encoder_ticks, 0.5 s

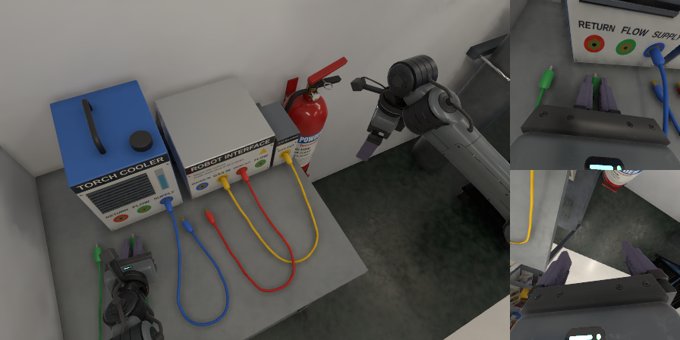R joints 39 -7 -13 70 15 -109 144, 616 -120 150, 1 3 -100, 59 -81 -2, 94. L joints 43 54 -79 56 5 5 -101, 659 498 19, 84 -12 -54, -14 -99 -1, 14. Torso joints 549. Base. Camera 341 380 774, 44 -27 -86, -45 -89 6
2488,1971,1898,2848,2216,805,3689,94,2538,2661,1149,2687,2099,2110,896,14,549,0,0,2048

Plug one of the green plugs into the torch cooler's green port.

2488,1971,1898,2849,2216,805,3689,94,2547,2707,1158,2800,2081,2025,908,0,548,0,0,2048
